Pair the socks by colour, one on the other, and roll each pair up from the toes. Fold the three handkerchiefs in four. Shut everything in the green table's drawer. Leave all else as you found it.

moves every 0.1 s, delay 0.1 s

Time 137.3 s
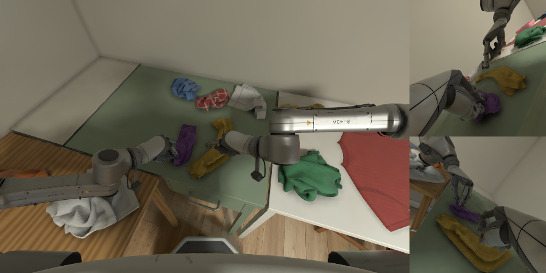C553 R518637334481597516425476561000t527586602i531619631m505543570r489541564e629564306 L471643337532590530434544439000t517458634i527443636m502446636r489450631e360587274 E500553

Lt505461479
Lt505461479
Lt505461479
Lt505461479
Lt505461479
Lt505461479
Lt505461479
Lt505461479
Lt505461479
Lt505461479
Lt505461479
Lt505461479
Lt505461479
Lt505461479
Lt505461479
Lt505461479
Lt505461479
Lt505461479
Lt505461479
Lt505461479
Lt505461479
Lt505461479
Lt505461479
Lt505461479
Lt505461479
Lt505461479
Lt505461479
Lt505462480i493525488m504513493r500498501
Lt502478489i496512494m504504496r500491502
L500499499t498505498i499489500m504485500r499478503
Lt496523500i499478500m502474500r499470500
Lt495528501i500475499m502479500r501480499
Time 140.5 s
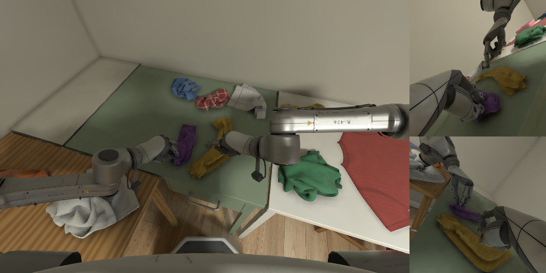C553 R518637334481597516425476561000t527586602i531619631m505543570r489541564e629564306 L471643337532590530434544439006t517459633i526437636m505436636r488434633e360587274 E500553

Lt497520501i499482499m502484499
Lt499507500i499493499m501494499r501494499
Lt500500499i500499500
Lt500499500
Li500501500
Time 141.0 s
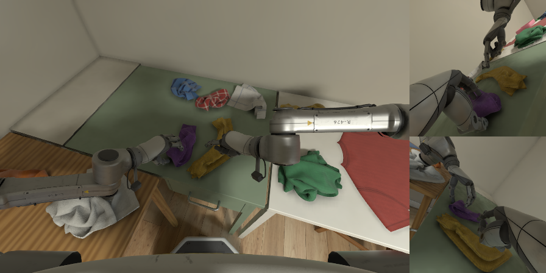C553 R518637333481597516425476561000t527586602i531619631m505543570r489541564e629564306 L471643337532590530434544439050t513482634i525416636m506416635r489416631e360587274 E500553

hold
hold
L501498499
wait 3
L500493500499499501500
L500487500498497501500
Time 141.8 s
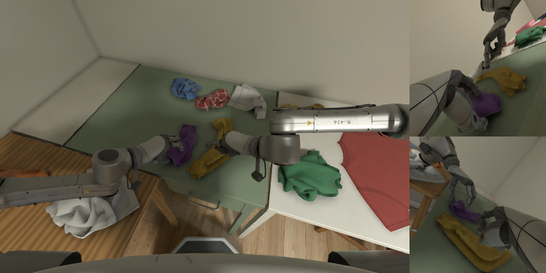C553 R518637333481597516425476561000t527586602i531619631m505543570r489541564e629564306 L471643337532590530434543439050t513482634i525416636m506416635r489416631e360586275 E500553

L499485500498495502500
L498486500498495503500
L498486501498495503500
L498486501498495502500
L496486502498493502500
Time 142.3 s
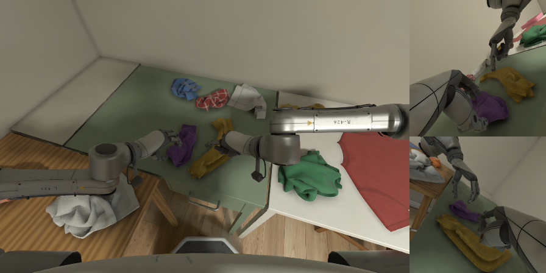C553 R518637333481597516425476561000t527586602i531619631m505543570r489541564e629564306 L470635338526592529438538431050t513482634i525416636m506416635r489416631e360579280 E500553

L494486504498491502500
L492487507497489502500e502489511
L490487510497489502500
L488487513498489502500
L487488513498490502500
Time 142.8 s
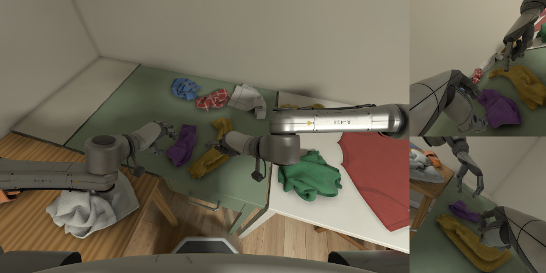C553 R518637333481597516425476561000t527586602i531619631m505543570r489541564e629565306 L465629342518594527450533420050t513482634i525416636m506416635r489416631e360574284 E500553

L492492508499493502500
hold
L500499500
hold
L501499499499500500500
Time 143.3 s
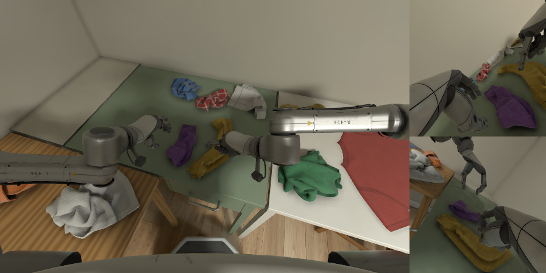C553 R518637333481597516425476561000t527586602i531619631m505543570r489541564e629565306 L462627345514595528456531415050t513482634i525416636m506416635r489416631e360572286 E500553

R499499500 L506502499494499502500
R499498501500499500500 L511506499489498505500
R498498501500498500500 L513507499487498507500
R498498501500497500500 L512507499486498507500
R497498501500497500500 L511506499486498507500e520486532
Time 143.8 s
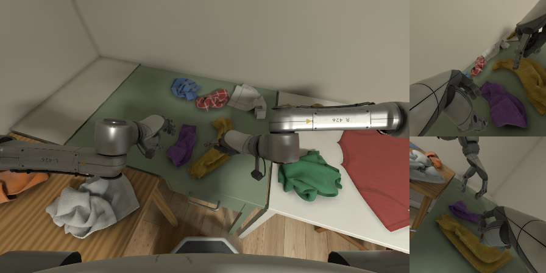C553 R517637334481597515423476559000t527586602i531619631m505543570r489541564e628563307 L466630344505599510457511410050t513482634i525416636m506416635r489416631e367570297 E500553

R496497501500497500500 L510506499486498507500
R496496501500497500500 L509506500487498507500
R496496502500497500500 L507507500487498507500
R496497502500497500500 L507506500486498506500
R496497502500497500500 L506506501486499506500
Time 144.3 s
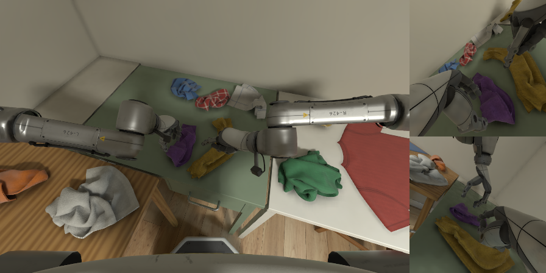C553 R515635335480597514420476555000t527586602i531619631m505543570r489541564e626560310 L470634344493598484461482410050t513482634i525416636m506416635r489416631e377563311 E500553

R496497502500497500500 L505506501487499506500
R496497501500497500500 L505506501487499506500
R496497501500497500500 L504506501487499506500
R496497502500497500500 L503506501488499505500
R496497501500497500500 L501506500492500503500e512496509
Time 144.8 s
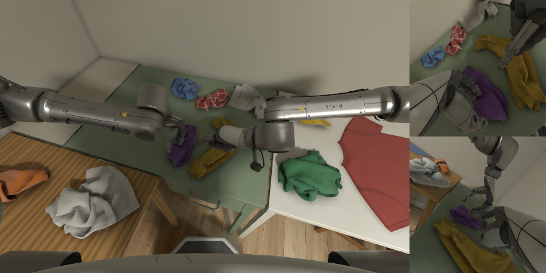C553 R513634337480597513417476550000t527586602i531619631m505543570r489541564e623556313 L472638343484590460466457416050t513482634i525416636m506416635r489416631e387559320 E500553

R496498500500498500500 L500507499e506500504
R496497501500498500500 L499507498
L499507497
R499499500500499500500 L499504498
hold
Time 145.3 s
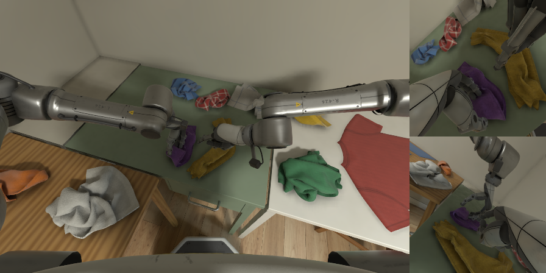C553 R511634337479597512415476548000t527586602i531619631m505543570r489541564e622554314 L472641343482589458466454418050t513482634i525416636m506416635r489416631e388560320 E500553

hold
hold
L500500500t501496500i500504500m500504500r500503500
L500500501t501495500i500505500m500505500r500505500
L501500501t501495500i500505500m500505500
L501501501t501496500i500505500m500505500r500505500
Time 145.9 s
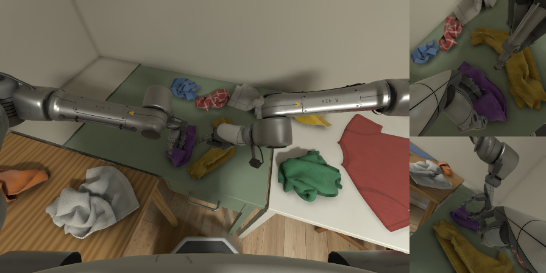C553 R511634337479597512415476547000t527586602i531619631m505543570r489541564e622554314 L472642343483589458466454418041t514478634i525421636m506421635r489420631e388561320 E500553

L501501500t501496500i500505500m500505500r500504500
L501501500t501496500i500506500m500505500r500504500
L501501501t501496500i500506500m500505500r500504500
L500501501t501496500i500506500m500505500r500504500
L500501501t501496500i500506500m500505500r500504500
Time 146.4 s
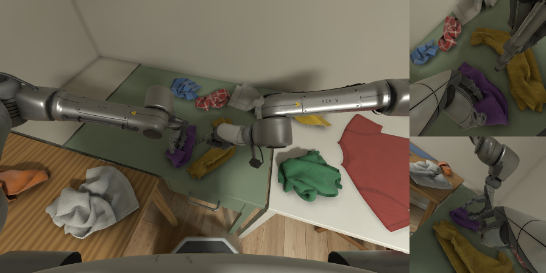C553 R511634337479597512415476547000t527586602i531619631m505543570r489541564e622554314 L473643344483589458466454418026t515472634i525430636m506429635r489427631e389561321 E500553

Lt501496500i500506500m500505500r500504500
L501501500t501496500i500506500m500505500r500504500
L501501500t501496500i500506500m500505500r500504500
L501501501t501496500i500506500m500505500r500504500
L500501501t501496500i500506500m500505500r500504500
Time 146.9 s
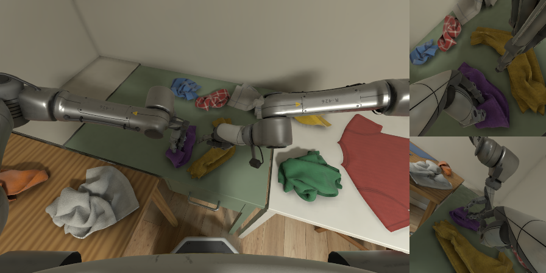C553 R511634337479597512415476547000t527586602i531619631m505543570r489541564e622554314 L473644345482589458466454418011t516466634i525440636m506437636r489433631e390562321 E500553

L500501501t501496500i500507500m500505500r500504500
L500501501t501496500i500507499m500506500r500504500
L501500501t501495500i500506499m500506500r500504500
L501500501t501495500m500506500r500504500
L501500501t501494500m500506499r500505500
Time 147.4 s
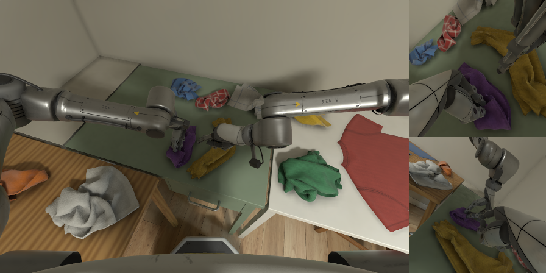C553 R511634337479597512415476547000t527586602i531619631m505543570r489541564e622554314 L473644346483589458466454418000t516462635i525448635m506445636r489440631e390562321 E500553

L501500501m500504499r500505500
L500500500t502482494i497508497m500506497r500507500
Lt504467486i495516493m499510494
Lt506457478i493522489m498514492
Lt506458478
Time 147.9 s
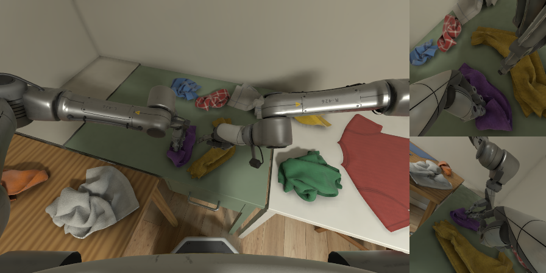C553 R511634337479597512415476547000t527586602i531619631m505543570r489541564e622554314 L474645347483589458466454418000t517461635i525449635m507447636r489448631e391563321 E500553

Lt506458478
Lt506458478
Lt506458478
Lt506458478
Lt506458478
L500496500498499501500t506458478
L501491501495499502500t506458478
L501489502493499503500t506458478
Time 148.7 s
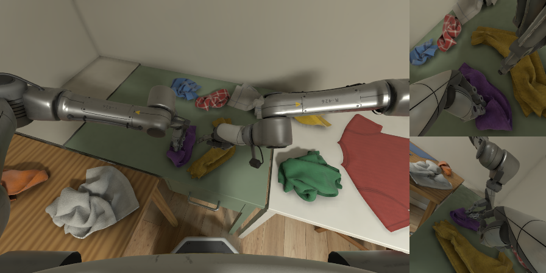C553 R511634337479597512415476547000t527586602i531619631m505543570r489541564e622554314 L474644347482588456467452418000t517460635i526449635m509447636r489448631e392561323 E500553

L501488502492500504500t506458478
L501489501492500504500t506458478
L501490502492499503500t506458478
L501491502491499503500t506458478
L501491502489499504500t506458478
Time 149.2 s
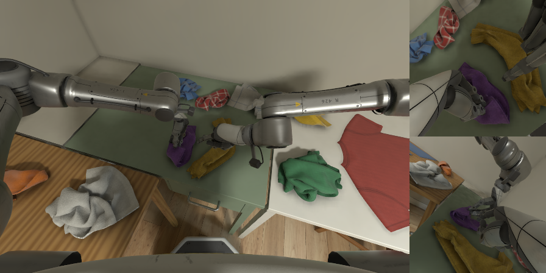C553 R511634337479597512415476547000t527586602i531619631m505543570r489541564e622554314 L474638347478579443471439426000t517460635i526449635m509447636r489448631e398556327 E500553

L501493502488499505500t506458478
L501494502488499505500t506458478
L501493503488499505500t506458478
L501494503488499504500t506458478e523498510
L501495503488499504500t506458478
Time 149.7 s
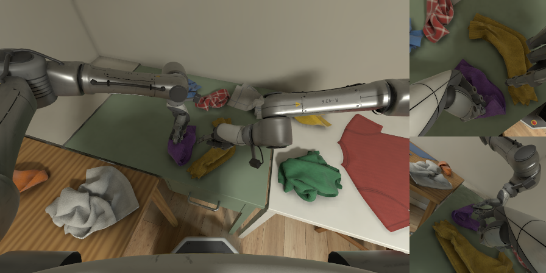C553 R511634337479597512415476547000t527586602i531619631m505543570r489541564e622554314 L474634348473562427478422441000t517460635i526449635m509447636r489448631e407555331 E500553

L500496503489499505500t506458478
L501497501492499503500t506458478
Lt506458478
Lt506458478
Lt506458478
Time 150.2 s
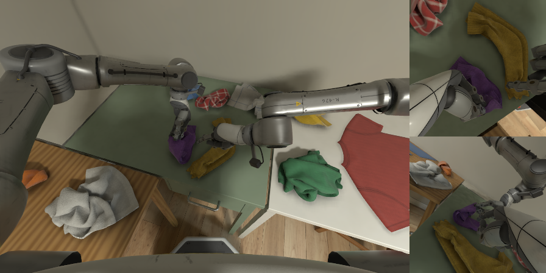C553 R511633337479597512415476547000t527586602i531619631m505543570r489541564e622553314 L475632349472550418483413453000t517460635i526449635m509447636r489448631e413555333 E500553

Lt506458478
Lt506458478
L499501500t506458478
L499503500t506458478
L500505501t506458478
L501506502t506458478
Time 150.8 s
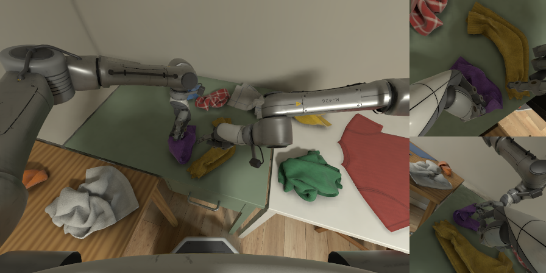C553 R511633337479597512415476547000t527586602i531619631m505543570r489541564e622553314 L475633349472550418483414453000t517460635i526449635m509447636r489448631e413556333 E500553

L501507503t506458478
L502506504501500500500t506458478
L502505506502500500500t506458478
L502505507503500499500t506458478
L502505506503500499500t506458478
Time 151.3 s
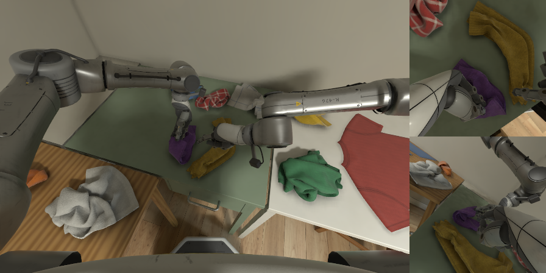C553 R511633337479597512415476547000t527586602i531619631m505543570r489541564e622553314 L476636352472552419483414451000t517460635i526449635m509447636r489448631e416558333 E500553

L502505505503500499500t506458478
L501505503503500499500t506458478
L500505500505500498500t506458478
L499505498507500498500t506458478
L499506498508500497500t506458478
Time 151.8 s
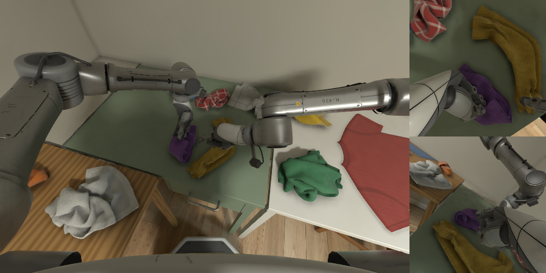C553 R511633337479597512415476547000t527586602i531619631m505543570r489541564e622553314 L477640355473558423481418445000t517460635i526449635m509447636r489448631e414559333 E500553

L499505498507500497500t506458478
Lt506458478
Lt506458478
Lt506458478
Lt506458478
R497500498 L499499498501500500500t506458478
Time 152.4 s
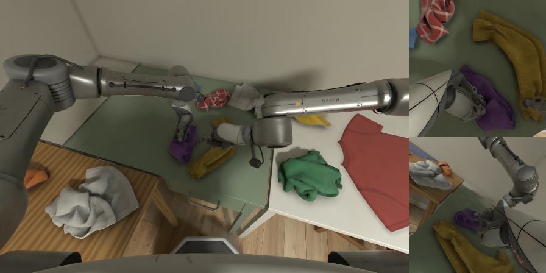C553 R511633337479597512415476547000t527586602i531619631m505543570r489541564e622553314 L477642355475564428479423439000t517460635i526449635m509447636r489448631e411559332 E500553

R493501496500501500500 L498499495502500500500t506458478
R489503494 L498499492503500499500t506458478
R487504492500502500500 L498498491503500498500t506458478
R485505492500502500500 L498499491504500498500t506458478
R485505492500502500500 L498499492505500499500t506458478
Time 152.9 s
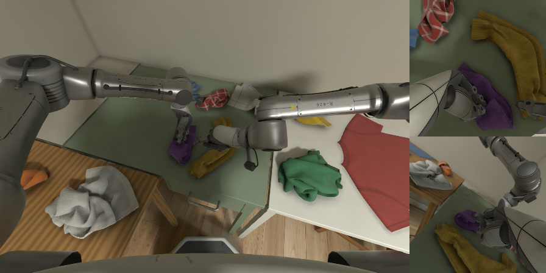C553 R507635335479597512416476549000t527586602i531619631m505543570r489541564e619560316 L476642352476568431477426436000t517460635i526449635m509447636r489448631e407559330 E500553

R485505492500502500500 L499500491505500499500t506458478
R487504493501502500500 L499501491505500498500t506458478
R491502495 L499502492504500498500t506458478e493499497
R495500497 Lt506458478
L500499498501500500500t506458478
